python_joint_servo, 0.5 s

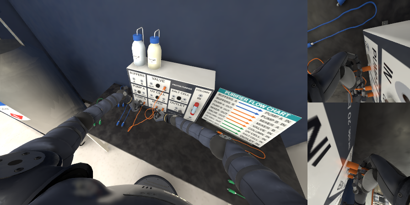R joints 50 2 -93 41 -18 13 -97, 620 139 96, 54 83 13, -4 18 -98, 0, tips 14 37 106, 19 53 109, 7 45 63, -11 43 56, -22 41 51. L joints 44 33 -50 50 85 -60 105, 635 236 93, 32 -87 -37, 9 -36 93, 0, tips 17 -37 107, 24 -53 110, 7 -45 63, -10 -43 56, -22 -42 51. Torso joints 878. Base. Head 14 49. Camera 122 20 767, 64 16 -75, 24 -97 0
right.servo_j([0.869, 0.031, -1.621, 0.714, -0.310, 0.227, -1.697])
right.gripper.move(0.000)
right.move_thumb(0.014, 0.037, 0.106)
right.move_index(0.019, 0.053, 0.109)
right.move_middle(0.007, 0.045, 0.063)
right.move_ring(-0.011, 0.043, 0.056)
right.move_little(-0.022, 0.041, 0.051)
left.servo_j([0.760, 0.568, -0.869, 0.865, 1.487, -1.046, 1.826])
left.gripper.move(0.000)
left.move_thumb(0.017, -0.037, 0.107)
left.move_index(0.024, -0.053, 0.110)
left.move_middle(0.007, -0.045, 0.063)
left.move_ring(-0.010, -0.043, 0.056)
left.move_little(-0.022, -0.042, 0.051)
torso.move(0.878)
base.move(0.000, 0.000, 0.000)
head.move(0.243, 0.854)

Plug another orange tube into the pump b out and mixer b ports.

right.servo_j([0.877, 0.015, -1.605, 0.648, -0.310, 0.260, -1.698])
right.move_thumb(0.018, 0.045, 0.102)
right.move_index(0.021, 0.044, 0.103)
right.move_ring(-0.011, 0.044, 0.056)
left.servo_j([0.771, 0.553, -0.870, 0.838, 1.486, -1.047, 1.814])
left.move_thumb(0.018, -0.046, 0.102)
left.move_index(0.020, -0.043, 0.103)
head.move(0.241, 0.853)
